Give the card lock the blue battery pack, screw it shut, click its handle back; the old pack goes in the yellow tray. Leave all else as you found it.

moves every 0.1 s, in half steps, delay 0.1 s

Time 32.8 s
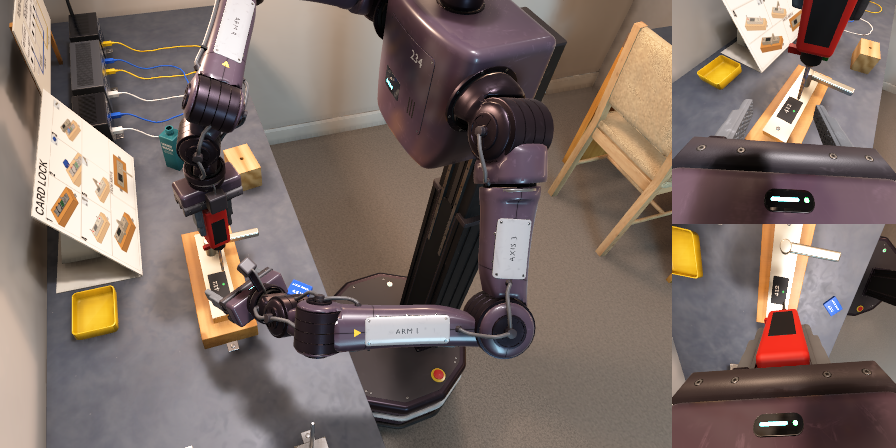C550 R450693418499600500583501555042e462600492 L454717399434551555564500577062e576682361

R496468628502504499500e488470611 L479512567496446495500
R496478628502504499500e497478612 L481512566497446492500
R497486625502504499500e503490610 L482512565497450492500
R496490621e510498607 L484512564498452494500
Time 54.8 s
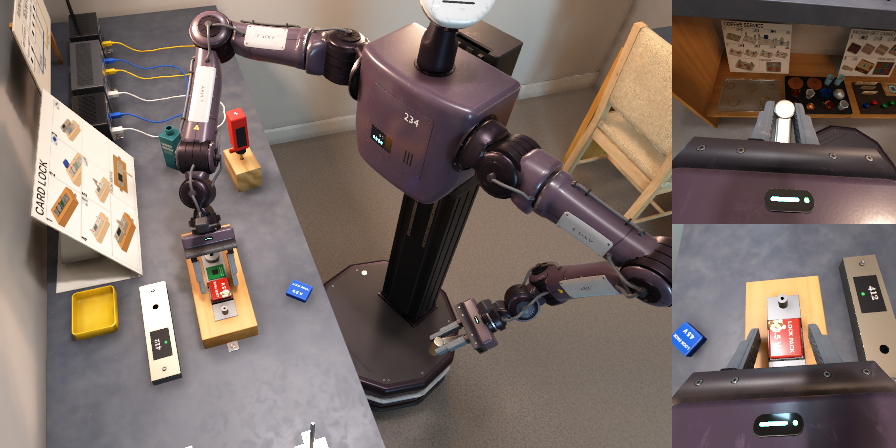C550 R447750410524571434406500466058e436662522 L569771392421557479474500596023e639666375

hold
hold
R500498503500500500460
R500500503500500500460
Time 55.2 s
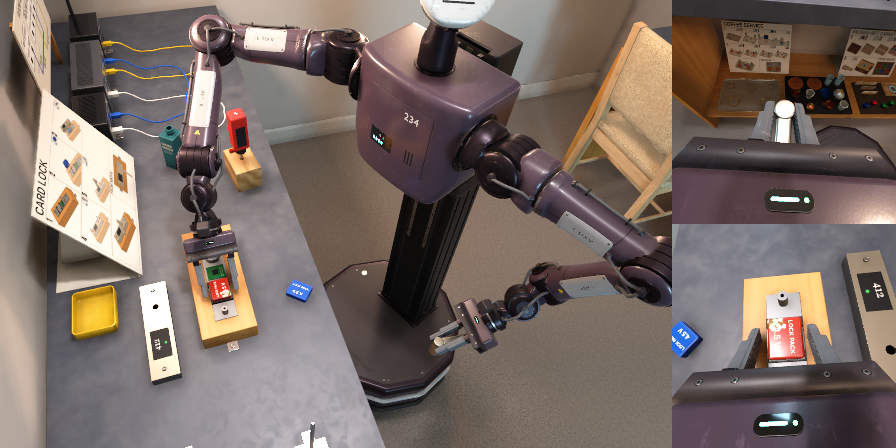C550 R447751409524571433406500466051e436663521 L569771392421557479474500596023e639666375

R501500502500500500460
R502500503500500500490
R502500503500500500490
R502500503500500500490
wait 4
R501482502
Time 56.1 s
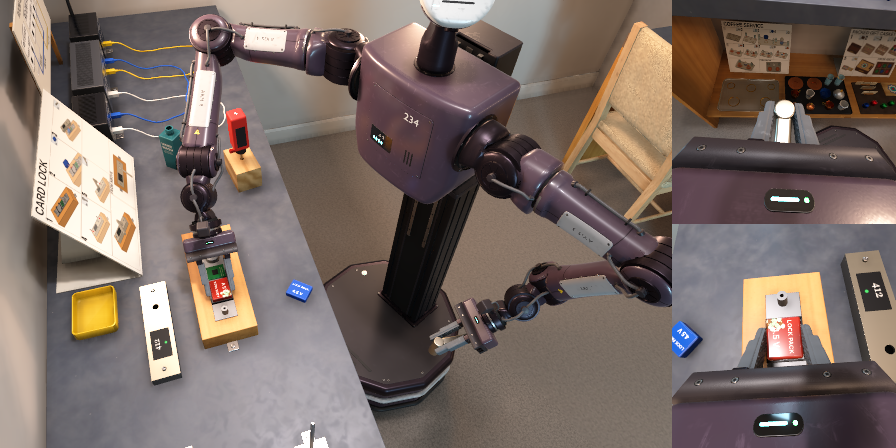C550 R447751410524571433406500467042e436663521 L569771392421557479474500596023e639666375

R500462503500502500500
R492444499499508498500
R479440496499518498500
R458464492500534500500
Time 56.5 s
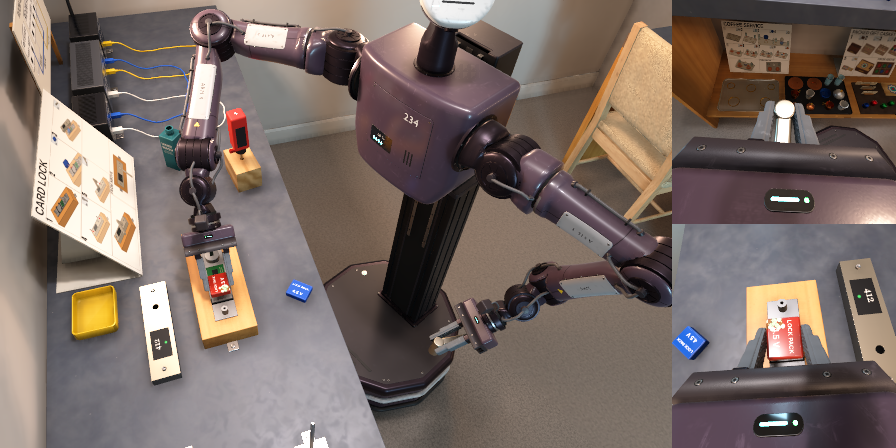C550 R445743409521571432404501471042e437659525 L569771392421557479474500596023e639666375

R440494486498548501500e499500493
R430512486500556500500
R430512486500556500500
R433512489501556502500
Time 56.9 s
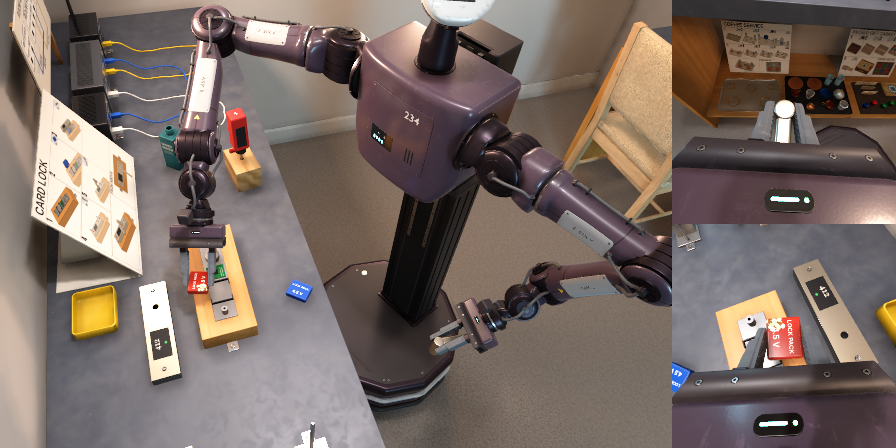C550 R432741406496571430400501507042e437660523 L569771392421557479474500596023e639666375

R434510491500556503500
R434510491498556501500
R433510492500558500500
R434510494500556500500
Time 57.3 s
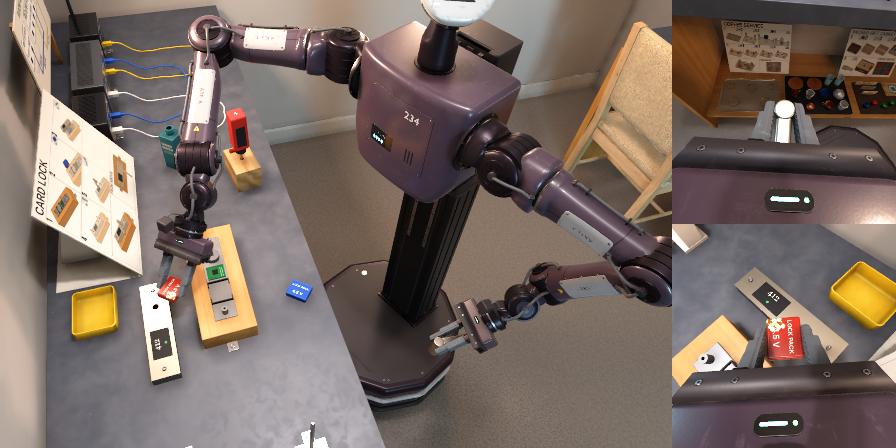C550 R417744404467571438412501548042e436663515 L569771392421557479474500596023e639666375

R434510494501556502500e501512430
R437512494501556502500e503516423
R437510494500556500500e511522420
R436510497500556500500
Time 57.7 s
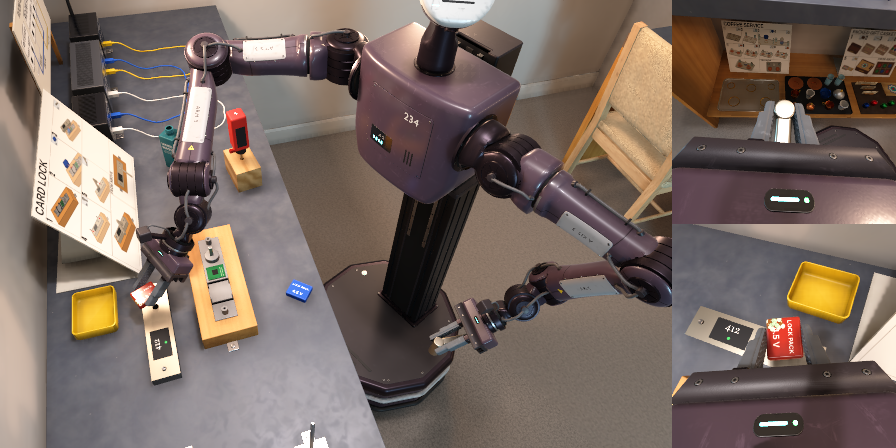C550 R403747402444571457440500580042e437667500 L569771392421557479474500596023e639666375

R438510498501558502500
R442510497501556502500
R448510498500550500500
R460508501500540500500
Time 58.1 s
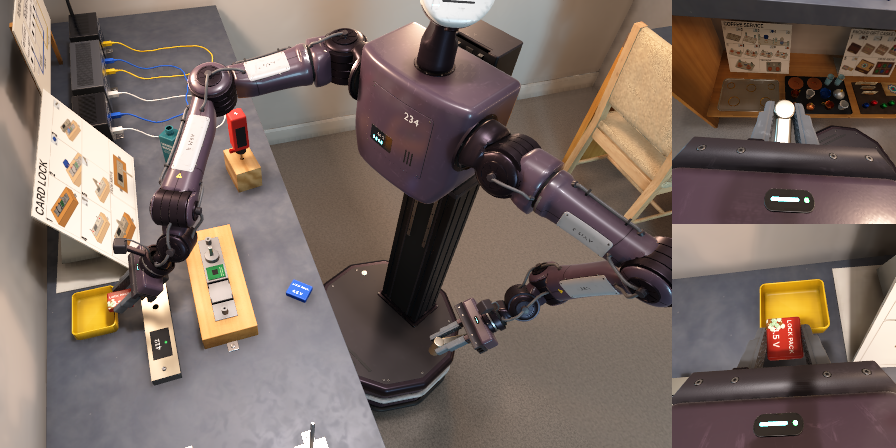C550 R389750400431571484478500597042e443674481 L569771391421557479474500596023e639666375

R474504503500526500500
R490502503500514500500
hold
hold
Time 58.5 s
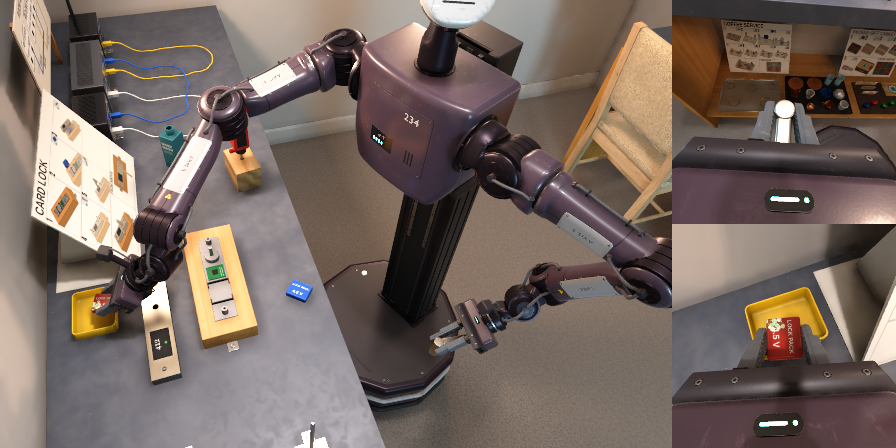C550 R384751400430571496495500600042e448676474 L569771391421557479474500596023e639666375

hold
R481502502
R463506501
R460518501
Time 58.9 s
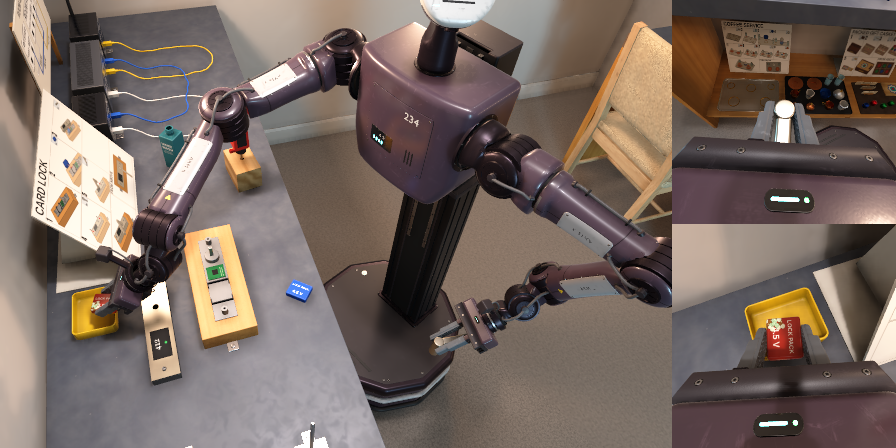C550 R382751400430571497495500600042e448676473 L569771392421557479474500596023e639666375

R467528503
R482534504
R495534504
R501528504
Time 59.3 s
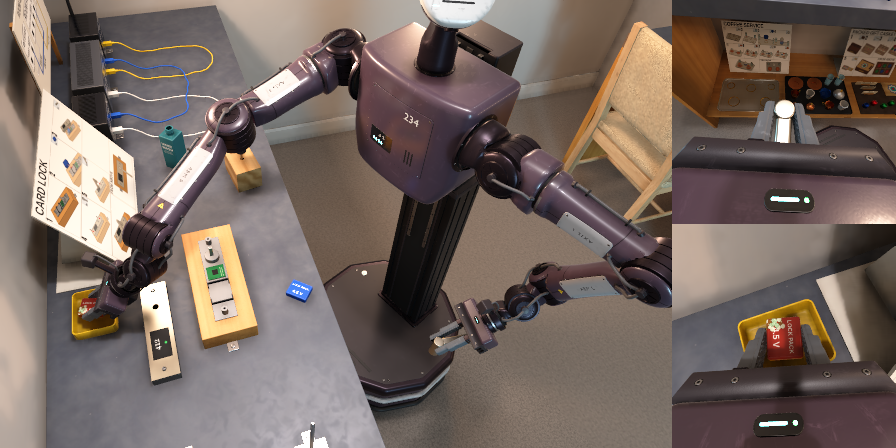C550 R375757400430571496495500600042e452680468 L569771392421557479474500596023e639666375

R501516502500500500510
R502506503500500500509
R502500503
hold
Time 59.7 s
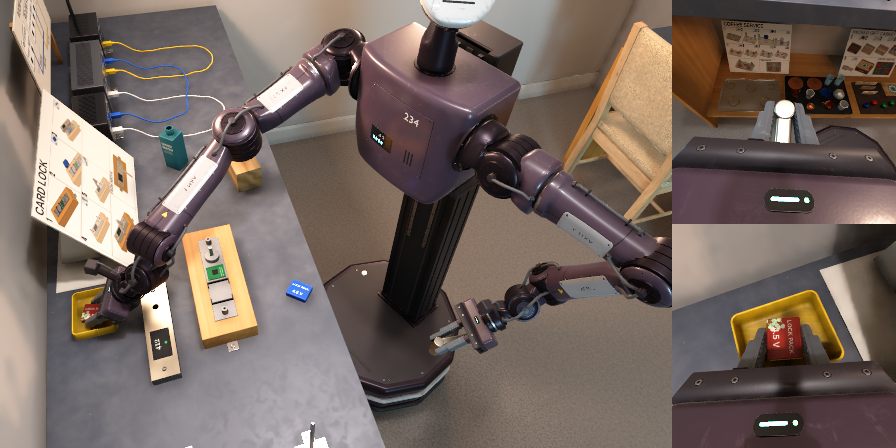C550 R375762399430571497495500600047e455683466 L569771391421557479474500596023e639666375

hold
hold
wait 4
R502496506
hold
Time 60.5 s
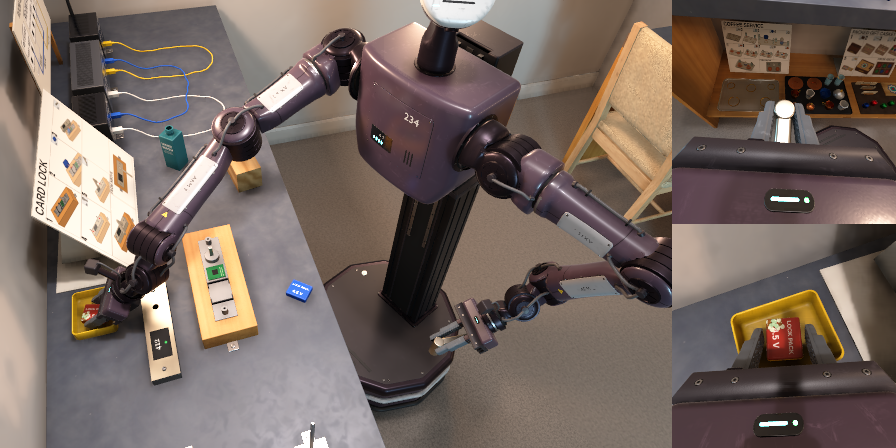C550 R375762400430571497495500600051e455683467 L569771392421557479474500596023e639666375

hold
hold
R501474504
R504450505500500500503
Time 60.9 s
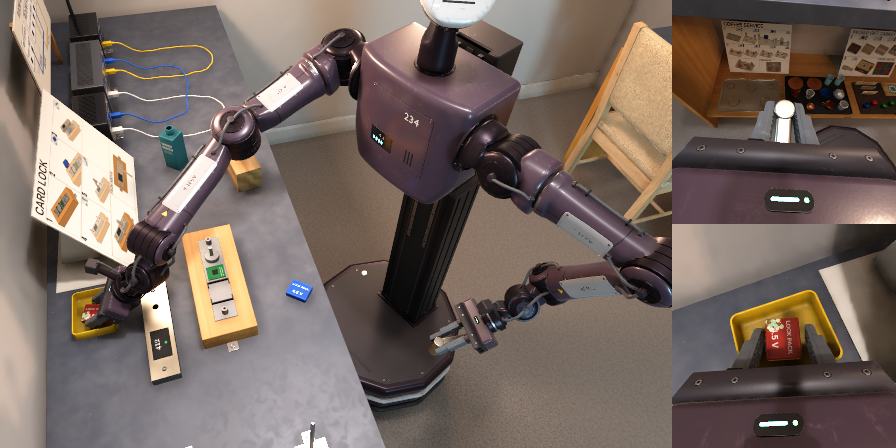C550 R375762400430571497495500600051e454683467 L569771392421557479474500596023e639666375

R515432509500500497503
R533428510499504493510
R566438516499508486500
R600454523500512480513
